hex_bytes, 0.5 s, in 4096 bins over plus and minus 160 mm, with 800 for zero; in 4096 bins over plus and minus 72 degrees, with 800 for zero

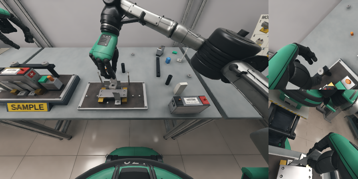R -87 239 257, -3 100 -9, -33 -9 -94, 0, tips 16 37 124, 24 51 126, 7 52 125, -10 43 56, -22 42 51. L -436 161 358, 0 100 -1, -17 -1 -98, 36, tips 15 -21 124, 24 -72 125, 7 -72 126, -10 -40 66, -22 -39 59. Base. Head 0 45. Camera 435, 0 79 61, 100 0 0

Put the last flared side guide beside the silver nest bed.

5E08E5AFC7F481668CFFA8008008008008008008008008008008008008008008008008008008008008009E4800800800800800800800800800800800800800800800800800800800800
